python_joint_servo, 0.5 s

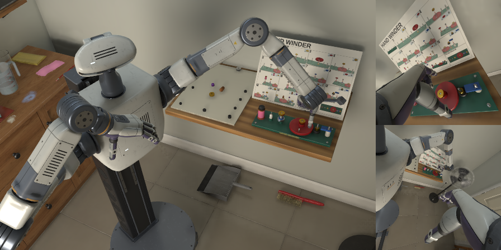R joints -67 130 126 118 -49 89 -172, 300 -118 458, -1 0 -100, 18 98 0, 96, tips 15 -12 123, 21 106 124, 4 106 125, -13 107 122, -28 104 102. L joints -44 132 -6 84 102 -68 134, 421 642 97, -3 3 -100, 56 -83 -4, 70, tips 16 12 123, 15 -102 125, 6 -43 74, -10 -40 66, -21 -39 60. Torso joints 695. Base. Camera 935 -439 1186, -55 46 -70, 70 71 -9
right.servo_j([-1.162, 2.264, 2.200, 2.062, -0.847, 1.545, -3.006])
right.gripper.move(0.096)
right.move_thumb(0.015, -0.012, 0.123)
right.move_index(0.021, 0.106, 0.124)
right.move_middle(0.004, 0.106, 0.125)
right.move_ring(-0.013, 0.107, 0.122)
right.move_little(-0.028, 0.104, 0.102)
left.servo_j([-0.775, 2.301, -0.111, 1.471, 1.773, -1.189, 2.344])
left.gripper.move(0.070)
left.move_thumb(0.016, 0.012, 0.123)
left.move_index(0.015, -0.102, 0.125)
left.move_middle(0.006, -0.043, 0.074)
left.move_ring(-0.010, -0.040, 0.066)
left.move_little(-0.021, -0.039, 0.060)
torso.move(0.695)
base.move(0.000, 0.000, 0.000)

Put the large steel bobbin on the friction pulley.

right.servo_j([-1.161, 2.263, 2.200, 2.063, -0.847, 1.545, -3.006])
left.servo_j([-0.269, 2.249, -0.519, 1.783, 1.823, -1.220, 2.428])
left.gripper.move(0.035)
left.move_thumb(0.015, -0.013, 0.124)
left.move_index(0.015, -0.077, 0.125)
left.move_ring(-0.010, -0.041, 0.065)
left.move_little(-0.022, -0.039, 0.059)
